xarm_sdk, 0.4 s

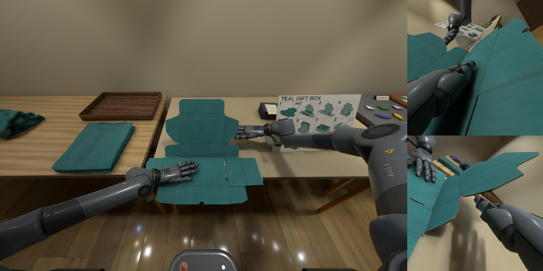R 642 -214 820, 11 34 -93, 31 88 36, 27, tips 59 103 74, 33 140 100, 6 152 102, -22 144 97. L 453 111 737, 18 -29 -94, -43 84 -34, 28, tips 58 -103 74, 33 -142 97, 6 -153 101, -22 -143 98. Base. Head 0 45. Camera 129 0 1380, 71 0 -71, 0 -100 0
right.set_servo_cartesian([642.2, -214.5, 820.0, 158.9, -0.5, 161.1])
right.set_gripper_position(238)
right.move_thumb(59.1, 103.0, 73.7)
right.move_index(33.0, 140.3, 99.7)
right.move_middle(5.6, 152.4, 101.5)
right.move_ring(-21.9, 144.2, 97.4)
left.set_servo_cartesian([453.4, 110.7, 736.7, -160.1, 1.3, -152.6])
left.set_gripper_position(247)
left.move_thumb(58.4, -103.3, 73.9)
left.move_index(33.3, -142.3, 96.6)
left.move_middle(5.6, -152.9, 101.0)
left.move_ring(-21.7, -142.7, 97.8)
base.move(0.0, 0.0, 0.0)
head.move(-0.1, 45.0)

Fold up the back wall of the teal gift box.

right.set_servo_cartesian([642.0, -253.6, 807.0, 157.3, -0.4, 149.1])
right.set_gripper_position(241)
right.move_thumb(57.8, 103.1, 73.7)
right.move_index(33.3, 143.2, 95.5)
right.move_middle(5.6, 153.0, 101.4)
right.move_ring(-21.9, 143.4, 98.0)
left.set_servo_cartesian([450.1, 115.3, 724.6, -163.4, 0.5, -153.0])
left.set_gripper_position(114)
left.move_thumb(57.6, -103.8, 73.5)
left.move_index(32.3, -135.8, 103.2)
left.move_middle(5.6, -143.6, 110.6)
left.move_ring(-20.8, -138.4, 102.3)
base.move(0.1, 0.0, 0.0)
